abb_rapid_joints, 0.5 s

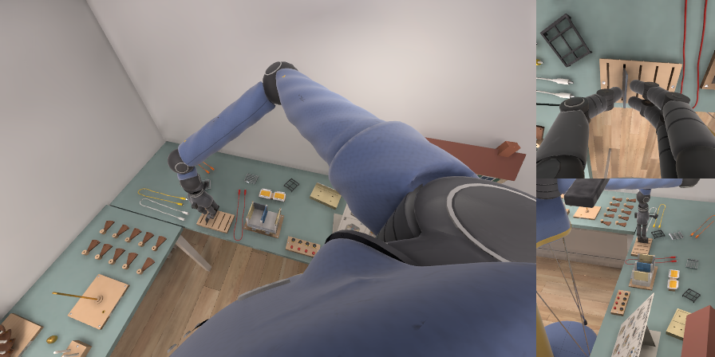R joints 83 17 -118 98 -61 -11 -54, 657 6 78, 0 0 -100, -71 -71 0, 10, tips 0 -17 177, 15 16 179, -15 16 178. Torso joints 928. Base. Camera 124 -39 936, 53 -30 -79, -49 -87 0
MoveAbsJ [82.9,16.5,-118.2,98.4,-60.9,-11.4,-54.2], vmax, fine, tool0;
g_MoveTo 10.3;
Set_thumb [0.0,-17.0,176.6];
Set_index [15.2,16.1,178.6];
Set_middle [-15.2,15.5,177.8];
Set_torso [928.0];
Set_base [0.0,0.0,0.0];

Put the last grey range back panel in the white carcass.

MoveAbsJ [82.2,16.1,-118.4,97.2,-60.4,-11.6,-54.8], vmax, fine, tool0;
g_MoveTo 0.1;
Set_thumb [0.0,-10.1,176.6];
Set_index [15.2,10.1,178.0];
Set_middle [-15.2,8.0,177.9];
Set_base [0.0,0.1,0.0];
